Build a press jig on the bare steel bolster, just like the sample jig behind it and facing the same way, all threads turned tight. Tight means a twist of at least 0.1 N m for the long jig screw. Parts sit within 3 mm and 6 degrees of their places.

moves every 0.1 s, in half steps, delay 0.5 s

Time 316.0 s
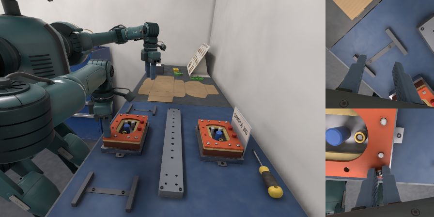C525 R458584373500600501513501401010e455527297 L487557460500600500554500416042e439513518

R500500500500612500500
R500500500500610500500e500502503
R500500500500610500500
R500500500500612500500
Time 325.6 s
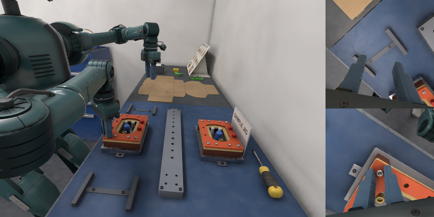C525 R458584373500600501427499569015e455532297 L487557460500600500554500416042e439513518

R500500500501388501500
R500500500501388501500
R500500500500388500500
R500500500500390500500e503486506
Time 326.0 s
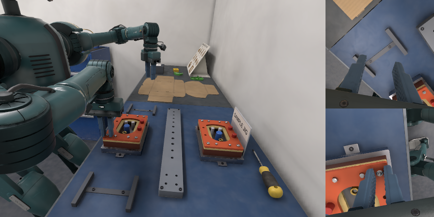C525 R458584373500600501400500492015e455531297 L487557460500600500554500416042e439513518

R500500500500388500500
R501500499500390500500
R500500500500390500500
R500500500500398500500
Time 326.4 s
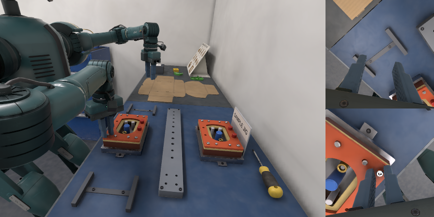C525 R458584373500600501439501421015e455529297 L487557460500600500554500416042e439513518

R500500500500434500500
hold
hold
R500500500500500500485
